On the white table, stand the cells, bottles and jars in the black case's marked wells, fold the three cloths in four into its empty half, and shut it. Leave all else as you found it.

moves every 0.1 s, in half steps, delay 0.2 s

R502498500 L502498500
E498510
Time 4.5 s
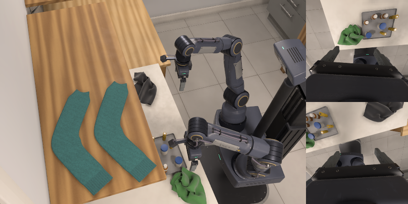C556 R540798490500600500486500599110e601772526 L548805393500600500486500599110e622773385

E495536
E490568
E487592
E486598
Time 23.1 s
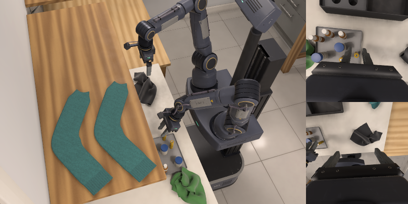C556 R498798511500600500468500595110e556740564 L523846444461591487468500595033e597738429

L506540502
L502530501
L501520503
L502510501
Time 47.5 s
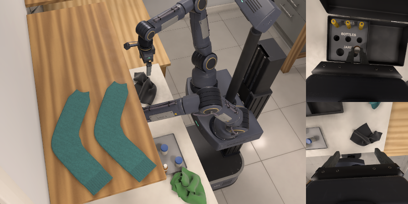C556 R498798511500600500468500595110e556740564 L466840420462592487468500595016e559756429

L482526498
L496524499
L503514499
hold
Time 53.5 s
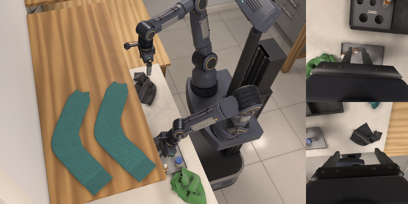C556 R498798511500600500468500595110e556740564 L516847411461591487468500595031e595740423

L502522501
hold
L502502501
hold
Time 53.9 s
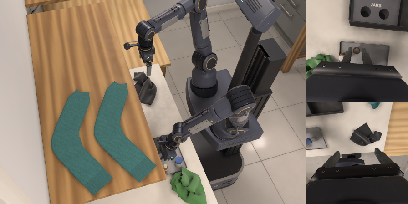C556 R498798511500600500468500595110e556740564 L516854411461591487468500595031e591741423

hold
L502498501500500500469
hold
hold
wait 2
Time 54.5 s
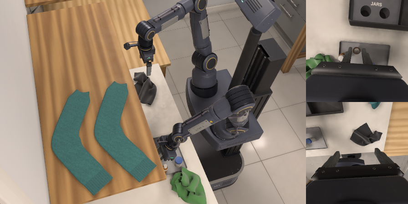C556 R498798511500600500468500595110e556740564 L516854411461591487468500595017e590741423

hold
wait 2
L502486501
L502472501
L502454501
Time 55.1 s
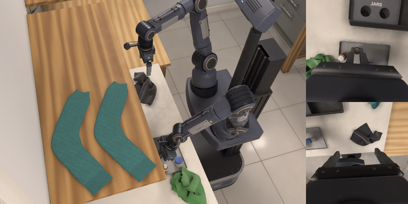C556 R498799511500600500468500595110e556740564 L516853411461591487468500595015e591741423

L497446501
L485444499
L468452500
L444470498
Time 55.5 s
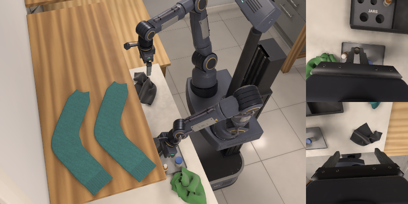C556 R498798511500600500468500595110e556740564 L515842411461591487468500595015e599740423

L427490497
L420498494
L417498495
L417498495
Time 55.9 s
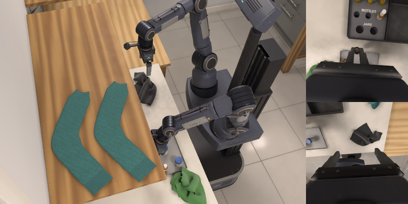C556 R498799511500600500468500595110e556740564 L500839410462591487468500595015e588742423

L419498496
L417498495
L418498493
L420500494
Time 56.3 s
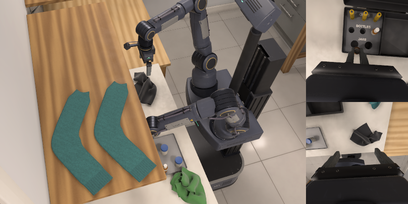C556 R498798511500600500468500595110e556740564 L481839409462591487468500595015e573748423

L423502495
L442510497
L462520500
L484526499
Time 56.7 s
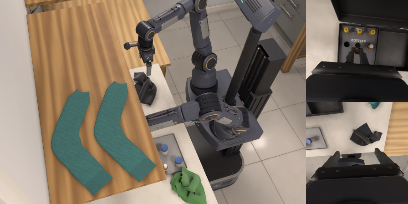C556 R498799511500600500468500595110e556740564 L465840407462591487468500595015e560756424

L496524499
L503514499
hold
hold
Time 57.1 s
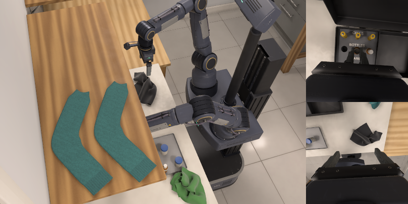C556 R498798511500600500468500595110e556740564 L463845407461591487468500595015e557759424

hold
L501500503
L501504503
L501508503
L502510501
L502510501
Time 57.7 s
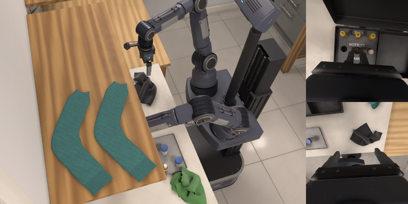C556 R498798511500600500468500595110e556740564 L463846408461591487468500595015e557760424

L502508501
L502508501
L502508501
L502510501
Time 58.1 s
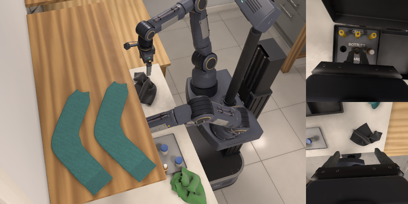C556 R498798511500600500468500595110e556740564 L463848408461591487468500595015e556760424

L502510501
L502510501
L502510501
L503510499
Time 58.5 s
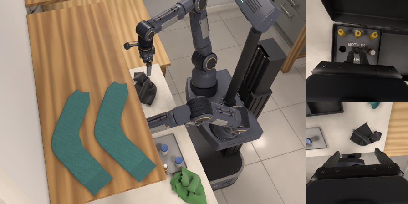C556 R498798511500600500468500595110e556740564 L463851408461591487468500595015e555761424

L503508499
L502508501
L502510501
L502506501
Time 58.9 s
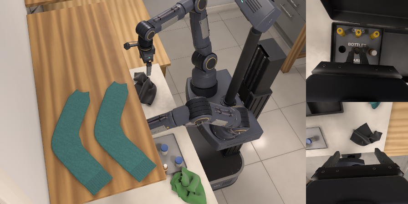C556 R498798511500600500468500595110e556740564 L463853407461591487468500595015e554762423

L502498501
hold
hold
hold
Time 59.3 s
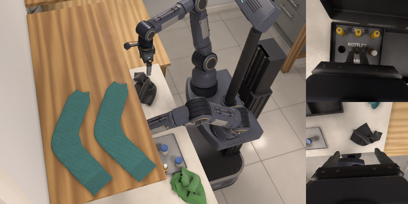C556 R498799511500600500468500595110e556740564 L463854408461591487468500595015e554762424

hold
hold
L502498501500500500513
hold
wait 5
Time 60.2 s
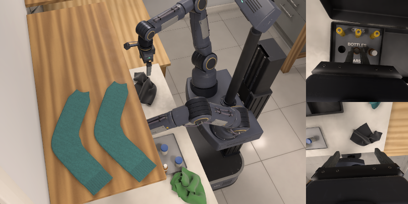C556 R498798511500600500468500595110e556740564 L463854408461591487468500595028e554762424

hold
L502486501
L502472501
L502454501
L506446500
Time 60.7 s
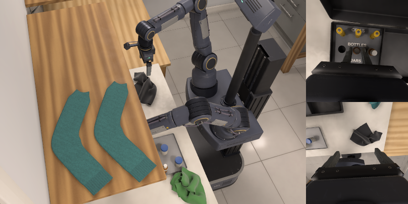C556 R498798511500600500468500595110e556740564 L463852408461591487468500595028e555761424

L528454499
L553470494
L572482493
L583494492
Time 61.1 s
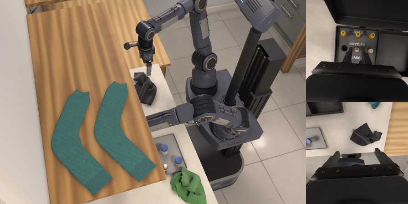C556 R498799511500600500468500595110e556740564 L467842407461591487468500595028e562755423

L589498492
L587500493
L587498493
L589498492
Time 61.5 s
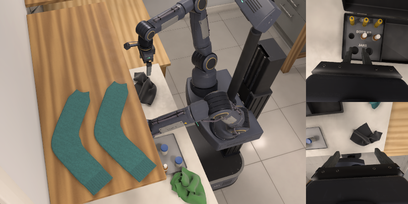C556 R498798511500600500468500595110e556740564 L484841406461591487468500595028e576747422

L587498493
L587500493501498498503
L589500492
L589500494
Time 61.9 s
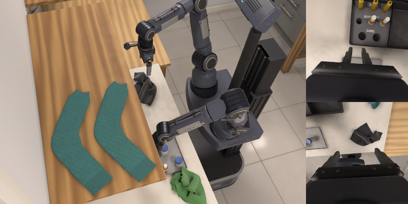C556 R498798511500600500468500595110e556740564 L503841404461591487468500595028e591742421

L578504495
L568512493
L546524496
L524536498
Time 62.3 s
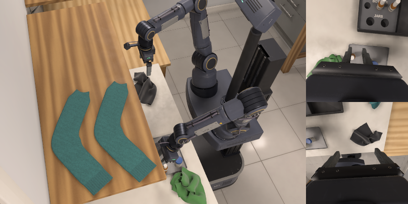C556 R498798511500600500468500595110e556740564 L520842402461591487467500595031e605740421

L511540499
L504538501
L501530503
L502520501
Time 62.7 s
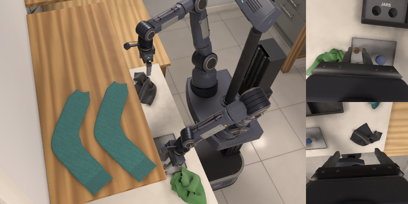C556 R498799511500600500468500595110e556740564 L525850402462591487467500595031e601740420

L502510501
hold
hold
L502498501500500500469
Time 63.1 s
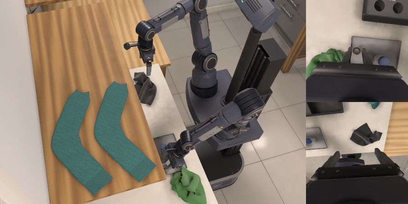C556 R498798511500600500468500595110e556740564 L525854402462591487467500595031e598741420

hold
hold
hold
hold
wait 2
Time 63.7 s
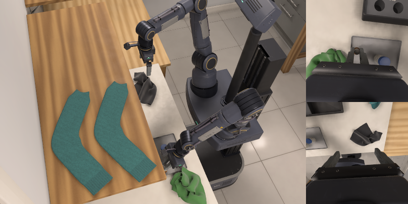C556 R498798511500600500468500595110e556740564 L525854402462591487467500595016e598741420

hold
L502484501
L502470501
L501452503
L497442501
L480444497
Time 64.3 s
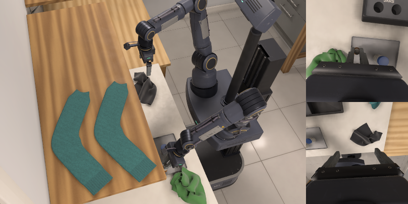C556 R498798511500600500468500595110e556740564 L525850402462591487467500595016e603740420

L460456495
L435476493
L421492490
L413498490
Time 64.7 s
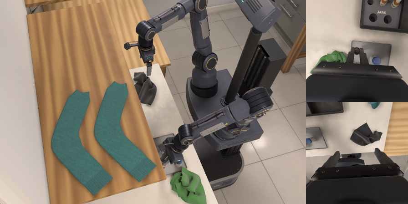C556 R498798511500600500468500595110e556740564 L519839401462592487467500595016e602740421

L411498489
L411498489
L411498489
L411496489
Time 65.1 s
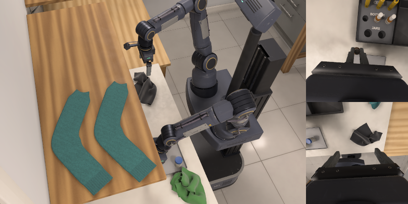C556 R498798511500600500468500595110e556740564 L500839399462592487467500595016e585744419

L411498489
L413500490
L417502491
L436510491
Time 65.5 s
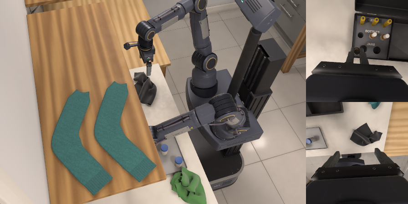C556 R498798511500600500468500595110e556740564 L480839396462592487467500595016e569752419

L458518494
L482524498
L496526501
L502516501
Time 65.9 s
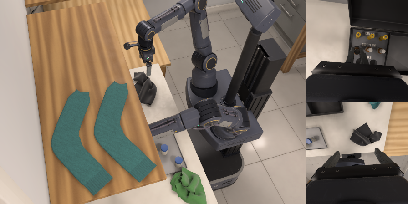C556 R498798511500600500468500595110e556740564 L467842394462592487467500595016e560759418

L502506501
hold
hold
hold
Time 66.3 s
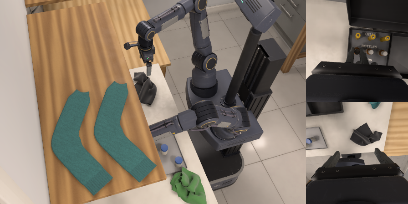C556 R498798511500600500468500595110e556740564 L467845394462591487467500595016e559760418

L504502501
L504506501
L504510501
L502510501
L502510501
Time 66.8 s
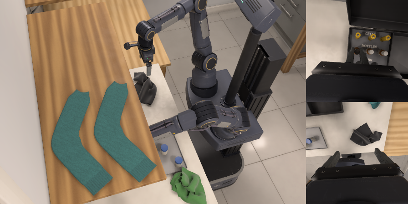C556 R498798511500600500468500595110e556740564 L467846395462591487467500595016e559760418

L502508501
L502508501
L502508501
L502510501
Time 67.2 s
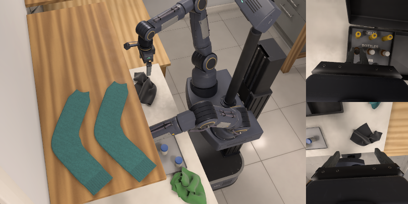C556 R498798511500600500468500595110e556740564 L467849395462591487467500595016e558761418

L502510501
L502508501
L502508501
L502510501
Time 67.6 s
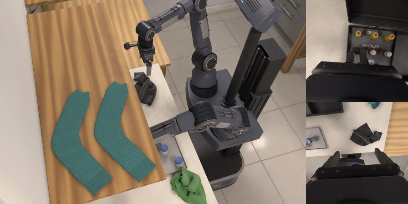C556 R498798511500600500468500595110e556740564 L467851395462591487467500595016e558762418

L502510501
L502508501
L502508501
hold
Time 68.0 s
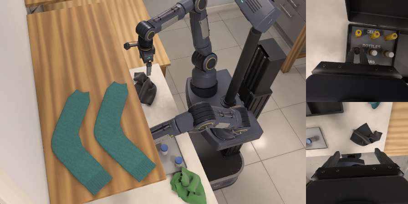C556 R498798511500600500468500595110e556740564 L467853395462591487467500595016e557762418

L502498501
hold
hold
hold
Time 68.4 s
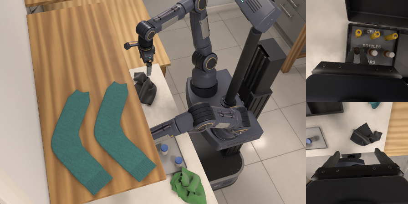C556 R498799511500600500468500595110e556740564 L467854395462591487467500595016e557762418

hold
hold
L502498501500500500512
hold
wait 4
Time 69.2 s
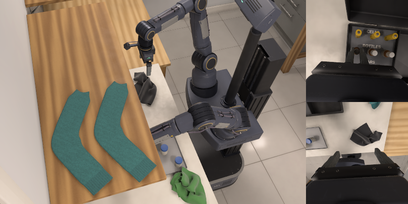C556 R498798511500600500468500595110e556740564 L467854395462591487467500595028e557762418

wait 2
L502486501
L502470501
L506456502
L513452506500500500504
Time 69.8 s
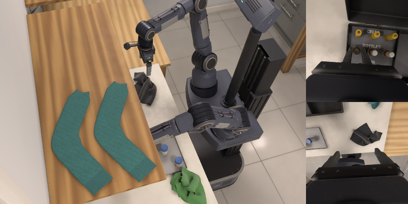C556 R498798511500600500468500595110e556740564 L467852395462592487467500595028e558761418

L533462520
L559480532500502500507
L573490539
L577496541500500500504
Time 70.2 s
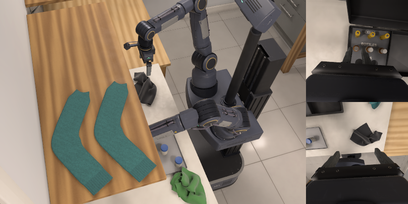C556 R498799511500600500468500595110e556740564 L472844397462591487468500595035e565754420

L578500545
L580500544500500500504
L580498544
L580498544501500498503
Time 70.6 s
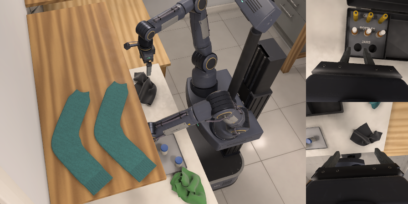C556 R498798511500600500468500595110e556740564 L488843407461591487468500595043e578745424

L580500546
L578500543500500500504
L578498543
L578500543
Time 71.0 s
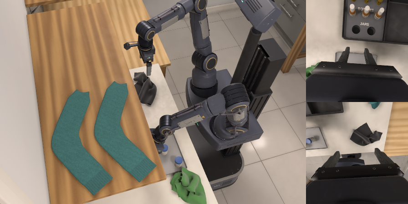C556 R498798511500600500468500595110e556740564 L505843416461591487468500595050e591740427

L569508538
L555518531
L533534520
L516546510501500498503
